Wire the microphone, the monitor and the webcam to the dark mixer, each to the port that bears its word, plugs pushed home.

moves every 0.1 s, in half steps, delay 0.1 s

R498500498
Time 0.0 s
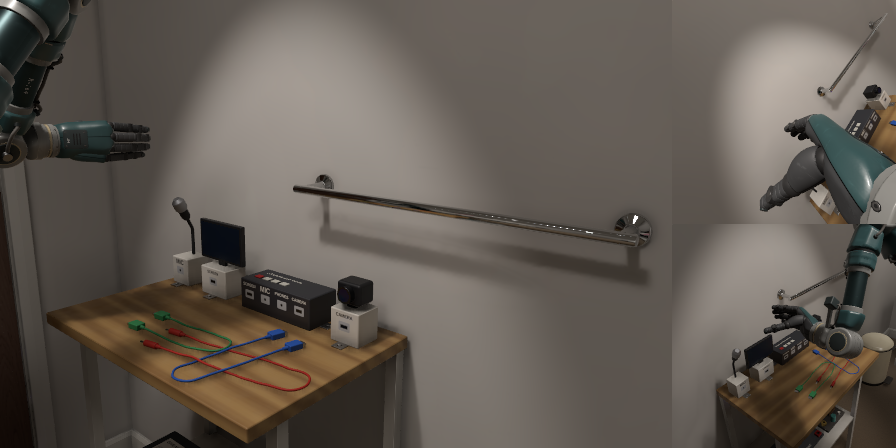C513 R390519533515510598599495485096t515488623i521606624m504606625r487607622l472604602e400456465

B497504499
B488514496
R494498499 B478527492
B472534489
B474532490
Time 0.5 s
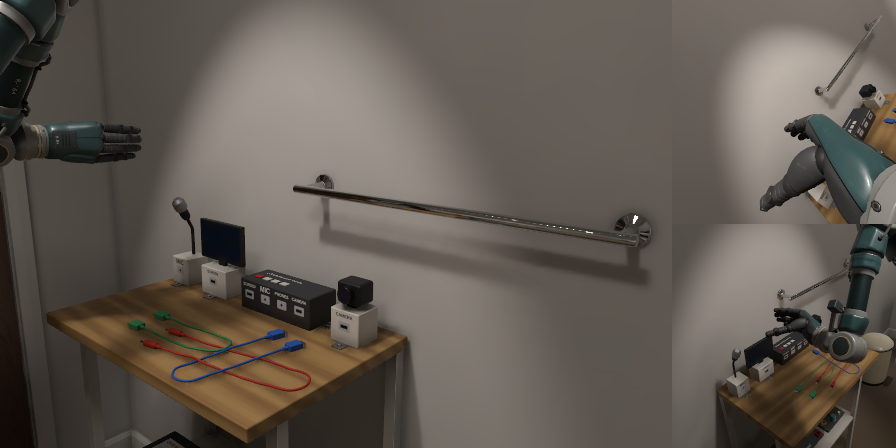C513 R384519531516510598599495484096t515488623i521606624m504606625r487607622l472604602e393456464

B482522494
hold
hold
hold
hold
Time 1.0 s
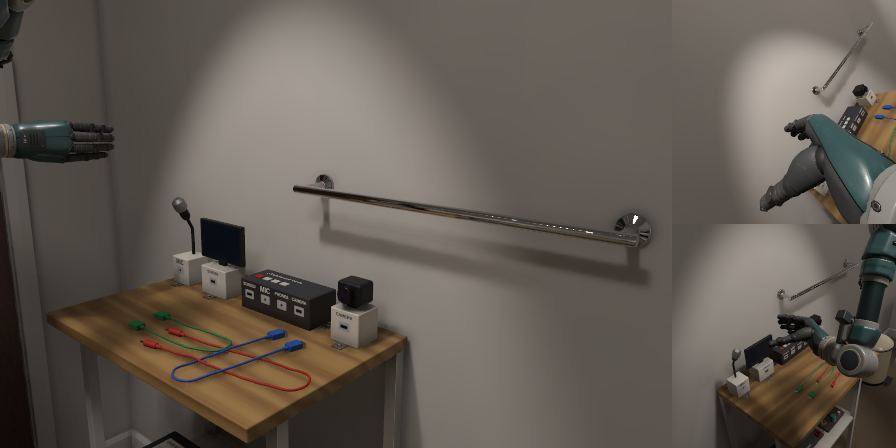C513 R375519529518510598598495482096t515488623i521606624m504606625r487607622l472604602e382456461

hold
hold
hold
hold
hold
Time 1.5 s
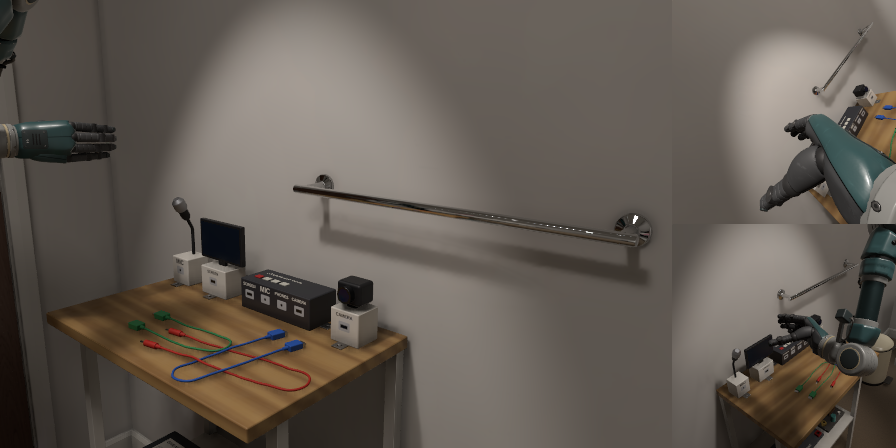C513 R375519529518510598598495483096t515488623i521606624m504606625r487607622l472604602e383456461

hold
Ri498500500m500487500r500495501
Ri496500500m500461491r500472499l501485506
Ri495500500m501443468r501440477l505454502
Rm502453454r502441452l507437478
Ri498500500m502477460r505466447l506452454
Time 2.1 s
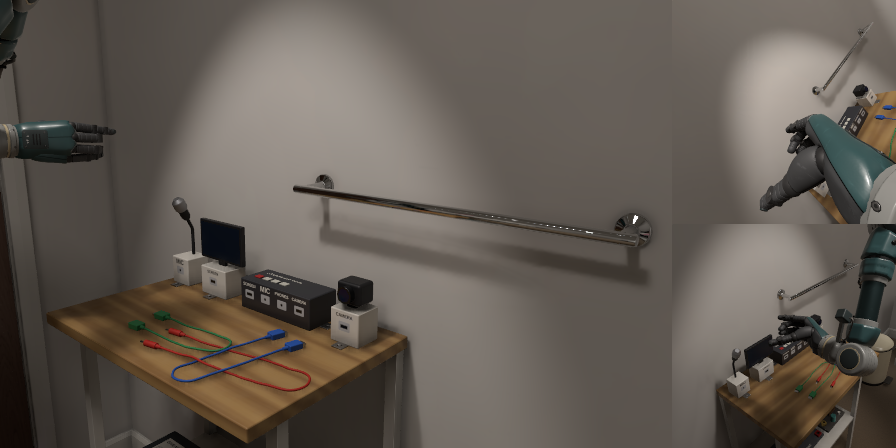C513 R375519529518510598598495482078t515488623i517605624m505556606r485559611l473572609e383456461

Rr503492468l504481457
Rm501499492r500499492l500500479
Rr500500498l501500496
R503504493498502500500t500504501i500496501m500500499r499500497l501500497
R519516482492504501500t500510501i500490501
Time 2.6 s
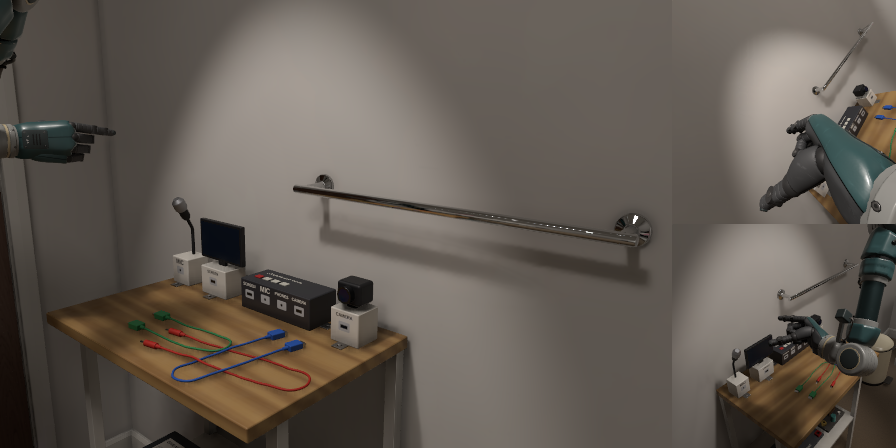C513 R375519529518510598598495482072t515488623i516605624m507543574r490540569l479538563e383456461

R539530468485508505500t500511501i500489501
R557542457479512508500t500512500i499487497e556512475
R568550449475514509500t500511495i499487489e580528471
R573554444473514509500t500512488i501486483
R575556443473516509500t500512483i501490486
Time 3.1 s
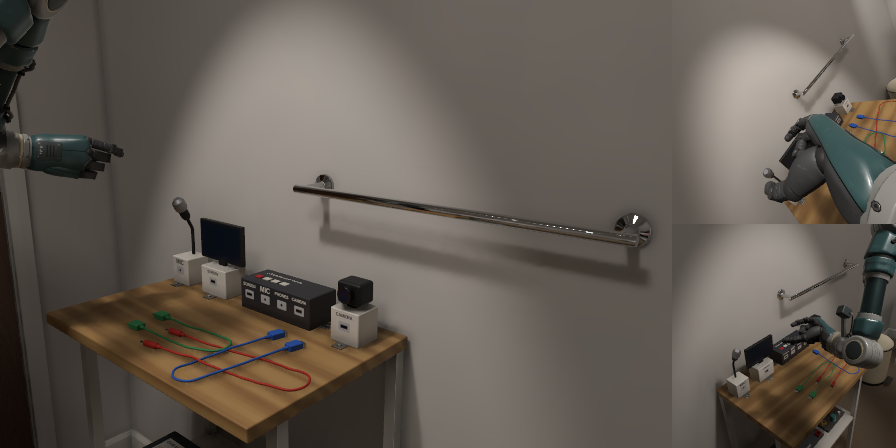C513 R389530519525527593597497474043t515506622i515584618m506544574r490540566l479539560e394459456

R573556446473516509500t501509487i502490493
R574556448474516511500t501510492i501491498e564526449
R578556449474516511500t500503498i500499499e588550435
R580556449472516511500t500512496i501491496m500500498r500501498l500501498e603576422
R582556450472516513500t500502500i500498500m499500500r500501500l500501500e603592410
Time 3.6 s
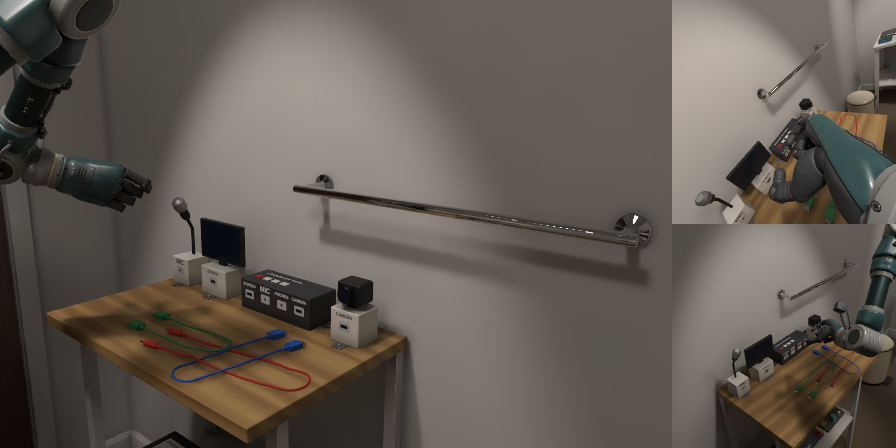C513 R409546505533551580593499462023t516520607i517572607m506544574r490540566l479539560e412466443

R581554452474516513500t501502500m500500501r500500501e588596404
R581556454476516513500t501499501i500501502m500500501l500500501e572600403
R581556454476516513500t501509498i502491497m500500498r500500499l500500499e557600404
R583558456478516512500t500500501i500501500m500499500r500501500l500499500e542598411
R584558458480514512500t500499501m500500501r500500501e529594415
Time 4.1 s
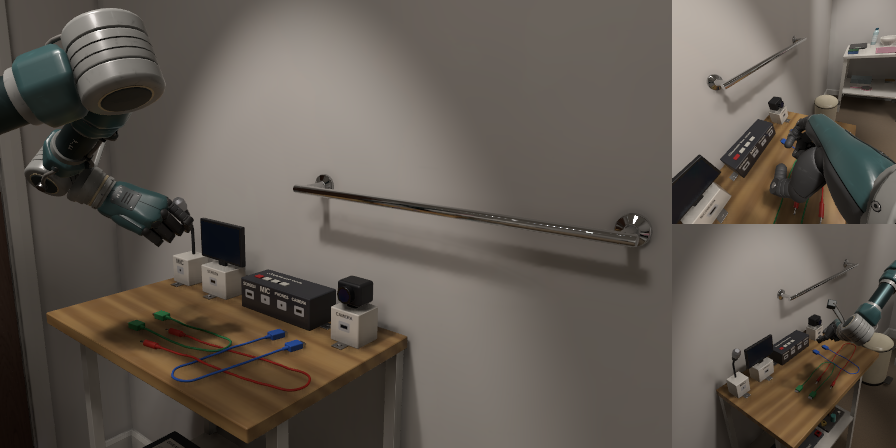C513 R431561492535571561587500450012t517528605i518564606m506544573r490540565l478540559e433491420

R584560460482512512500r500500501e516588424
R584562460484512511500t500499500e508580433
R582564462485510509500e502564447
R583564464487510508500e499548460
R583564466489508508500e497542464
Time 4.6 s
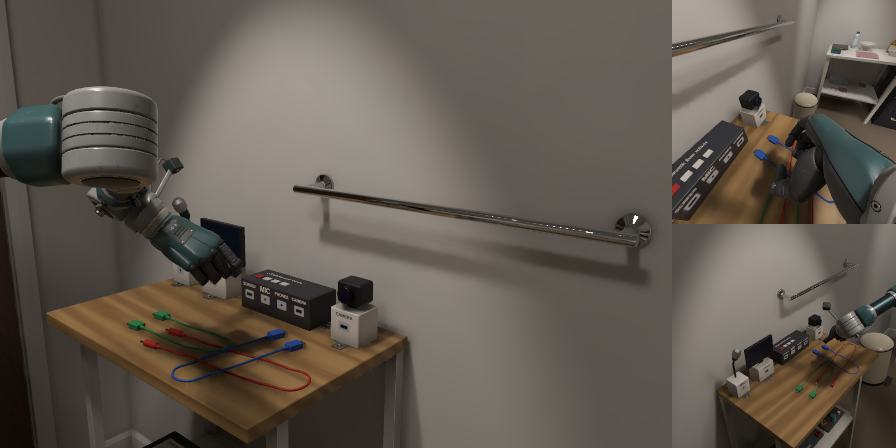C513 R454578481533583545581500441017t517525607i517570607m506544575r490540566l478539560e438512402

R582564469491508508500
R576562470493506505500
R567552475494506503500
R549540481494504503500
R530526486
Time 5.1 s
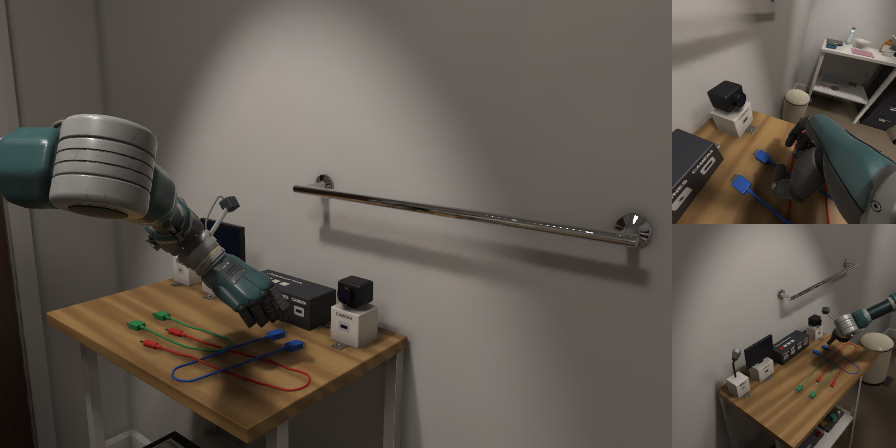C513 R474594473531588537577500436017t517525606i517570607m506544575r490540566l478539560e437519397

R513510494
R502500498500502500500
hold
hold
hold
